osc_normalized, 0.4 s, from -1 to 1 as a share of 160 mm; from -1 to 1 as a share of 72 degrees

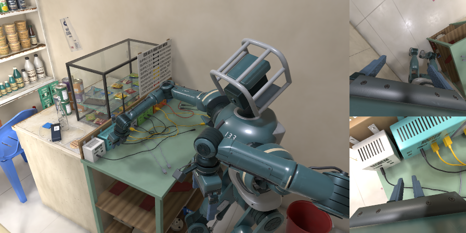R 522 -439 870, 23 -35 -91, -83 -55 0, 23. L 307 281 1174, 0 0 -100, 0 -100 0, 110. Base. Camera 542 784 1800, -23 -81 -53, -96 27 2

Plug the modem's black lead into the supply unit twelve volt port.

[-0.688, -0.179, 0.020, -0.001, -0.005, -0.384, 0.59, 0.000, 0.000, 0.000, 0.000, 0.000, 0.000, -1.00, 0.000, 0.000, 0.000]
